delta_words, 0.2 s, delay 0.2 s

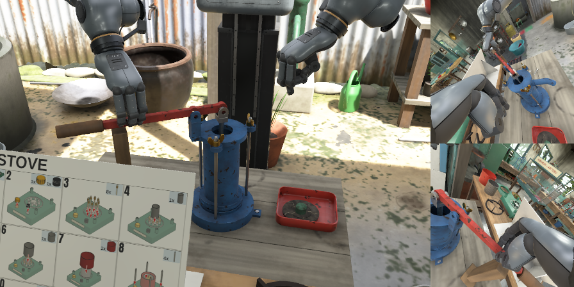R -169 378 739, 0 100 3, 49 3 -87, 6, tips 17 36 122, 25 60 124, 6 57 124, -13 54 121. L 166 337 787, 0 100 -2, 95 1 31, 0, tips 23 -43 81, 24 -48 124, 6 -44 75, -13 -40 67. Base. Camera 685, 0 51 86, 100 0 0

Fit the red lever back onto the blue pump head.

R right 1 down 7 tipaway 0 close 6t502530486i498481491m500490495r501493497 L right 0t500499500i500500500m500500500r500500500 B500500500
